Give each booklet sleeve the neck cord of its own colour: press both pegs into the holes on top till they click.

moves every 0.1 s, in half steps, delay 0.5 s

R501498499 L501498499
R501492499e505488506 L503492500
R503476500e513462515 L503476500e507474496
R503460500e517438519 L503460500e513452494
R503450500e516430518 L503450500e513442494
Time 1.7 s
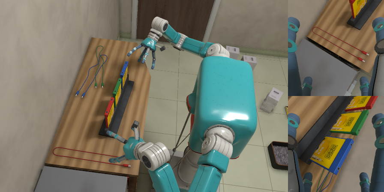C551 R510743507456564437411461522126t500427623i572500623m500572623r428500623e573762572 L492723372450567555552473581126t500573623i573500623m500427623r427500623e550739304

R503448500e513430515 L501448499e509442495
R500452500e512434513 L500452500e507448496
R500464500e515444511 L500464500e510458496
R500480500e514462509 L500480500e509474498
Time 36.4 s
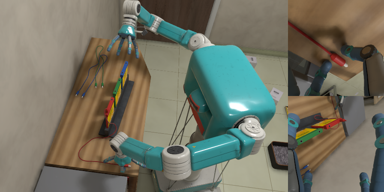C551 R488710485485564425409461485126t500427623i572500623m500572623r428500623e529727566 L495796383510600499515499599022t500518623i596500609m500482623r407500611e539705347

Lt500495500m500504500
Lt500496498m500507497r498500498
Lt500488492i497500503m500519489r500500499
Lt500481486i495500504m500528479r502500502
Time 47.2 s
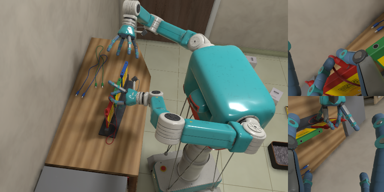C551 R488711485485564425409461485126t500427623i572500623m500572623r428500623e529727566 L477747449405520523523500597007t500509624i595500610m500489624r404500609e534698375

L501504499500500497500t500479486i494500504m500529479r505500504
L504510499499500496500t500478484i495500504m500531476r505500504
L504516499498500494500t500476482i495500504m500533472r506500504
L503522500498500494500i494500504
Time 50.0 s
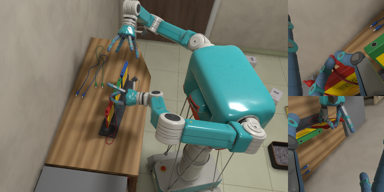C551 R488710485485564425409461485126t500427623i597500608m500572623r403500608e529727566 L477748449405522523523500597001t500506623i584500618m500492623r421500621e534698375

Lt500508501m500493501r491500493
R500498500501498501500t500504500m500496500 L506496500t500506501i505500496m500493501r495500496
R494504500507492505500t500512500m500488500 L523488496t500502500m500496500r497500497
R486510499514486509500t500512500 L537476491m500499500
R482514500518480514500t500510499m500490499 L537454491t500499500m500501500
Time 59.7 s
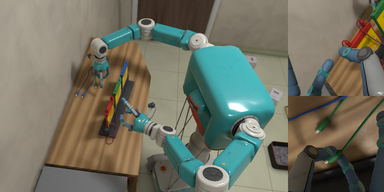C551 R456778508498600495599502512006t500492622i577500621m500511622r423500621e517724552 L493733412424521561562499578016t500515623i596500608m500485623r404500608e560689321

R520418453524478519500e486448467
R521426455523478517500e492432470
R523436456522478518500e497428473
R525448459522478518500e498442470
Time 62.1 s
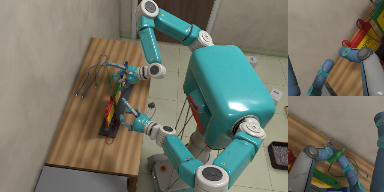C551 R480727459406532511514509599006t500492622i575500622m500511622r425500622e513676516 L493733412424521561562499578016t500515623i596500608m500485623r404500608e560689321

R501498499501498501500
hold
hold
hold
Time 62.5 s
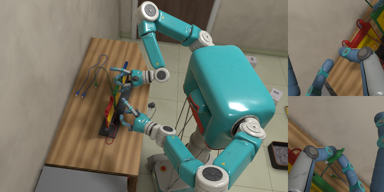C551 R482727454402518499500501600006t500492622i575500622m500511622r425500622e513676512 L493733412424521561562499578016t500515623i596500608m500485623r404500608e560689321

hold
R502516509500500503500
R503534516500500506500
R500542516498500504500
R498540513498502504500
R494534508
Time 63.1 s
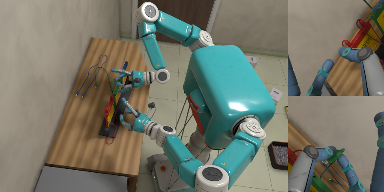C551 R482727454401517497497500600006t500492622i575500622m500511622r425500622e513676512 L493733412424521561562499578016t500515623i596500608m500485623r404500608e560689321

R493528504
R497516503
hold
hold
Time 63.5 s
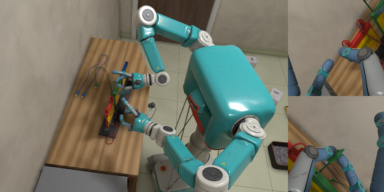C551 R482735457401514498498500600006t500492622i575500622m500511622r425500622e510682510 L493733412424521561562499578016t500515623i596500608m500485623r404500608e560689321

hold
hold
hold
hold
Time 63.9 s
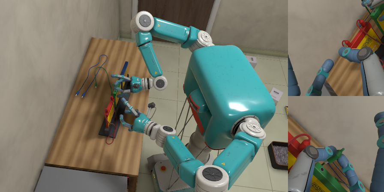C551 R480740457401513498498501600006t500492622i575500622m500511622r425500622e509685509 L493733412424521561562499578016t500515623i596500608m500485623r404500608e560689321

hold
hold
hold
R504508504
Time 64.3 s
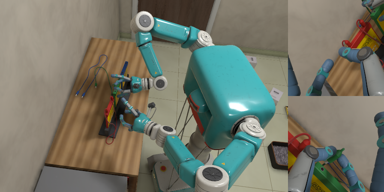C551 R481740457401513498498501600006t500492622i575500622m500511622r425500622e509685509 L493733412424521561562499578016t500515623i596500608m500485623r404500608e560689321

R506518510
R502520511
R497514508
R494510508
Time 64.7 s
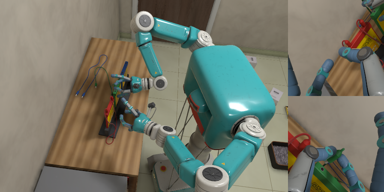C551 R481739457401513498498501600006t500492622i575500622m500511622r425500622e509685509 L493733412424521561562499578016t500515623i596500608m500485623r404500608e560689321

R494508505
R497508503
R503508500
R506510500
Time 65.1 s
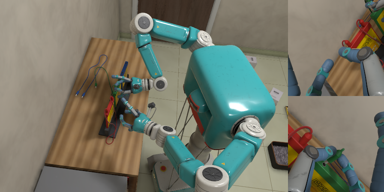C551 R481743459401513498498501600006t500492622i575500622m500511622r425500622e508688509 L493733412424521561562499578016t500515623i596500608m500485623r404500608e560689321

R504512502500500497500
R501514501
R501514501500500494500
R503514500
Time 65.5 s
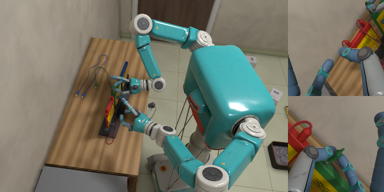C551 R479746460401513498498501600006t500492622i575500622m500511622r425500622e508690510 L493733412424521561562499578016t500515623i596500608m500485623r404500608e560689321

R501512501
R501508501501500499500
R501504501
R501504501
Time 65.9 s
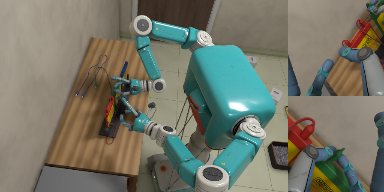C551 R480747460401513498498501600006t500492622i575500622m500511622r425500622e508691509 L493733412424521561562499578016t500515623i596500608m500485623r404500608e560689321

hold
R501504501
hold
hold
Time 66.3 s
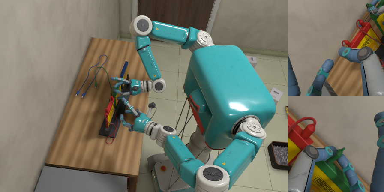C551 R480747460401513498498501600006t500492622i575500622m500511622r425500622e508691509 L493733412424521561562499578016t500515623i596500608m500485623r404500608e560689321

hold
R501500501500500500500t500521484m500468473
R500498500t500510494m500485491
Rt500499500m500501500
R503496500t500498500m500502500
R501488501501498492500
R500482503501498486500
R500484503501498489500
hold
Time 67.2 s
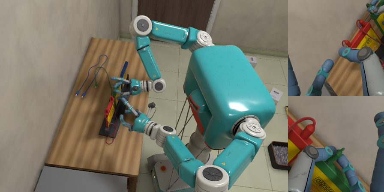C551 R480747460401513498498501600007t500491622i575500622m500512622r425500622e508690509 L493733412424521561562499578016t500515623i596500608m500485623r404500608e560689321

R500496500500500500500t500498500i508500496r492500496
Rt500502501i521500487m500498501r479500486
Rt500503501m500497501r480500487
Rm500496501
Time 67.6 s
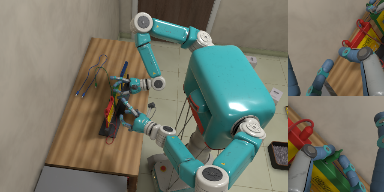C551 R479745460402520497497500600011t500489622i575500622m500513622r425500622e509686513 L493733412424521561562499578016t500515623i596500608m500485623r404500608e560688321

Rt500505500m500495500
Rt500501499m500498499
R503498500t500507496m500489494r502500502
Rt500512492i496500503m500482488r505500504
